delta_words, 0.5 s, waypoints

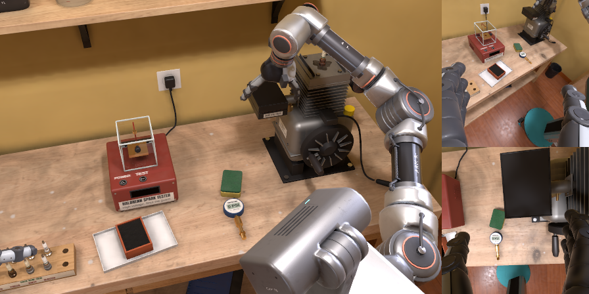R 130 766 1059, -11 94 32, 97 3 25, 126, tips 0 -75 145, 23 73 147, 0 74 147, -23 74 147. L -392 648 476, 48 48 74, 87 -16 -46, 126, tips 0 76 145, 23 -74 147, 0 -74 147, -23 -74 147. Base. Camera 2012, -1 68 74, 100 1 0

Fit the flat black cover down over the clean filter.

R left 3 up 13 near 90 tipleft 2t500499500i500501500m500501500r500500500 L right 0
